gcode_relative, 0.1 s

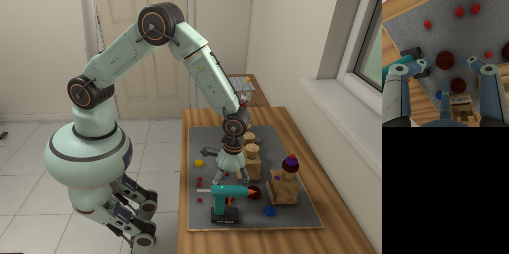R 433 -222 824, -7 -5 -100, 76 65 -9, 63, tips 0 -40 147, 34 20 147, -34 20 146. Base. Camera 305 -843 1487, 1 83 -56, 100 -3 -3

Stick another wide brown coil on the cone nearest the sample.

G91 G1 X0.4 Y-0.3 Z-2.0 A0.7 B-1.0 C-0.9 S63.2
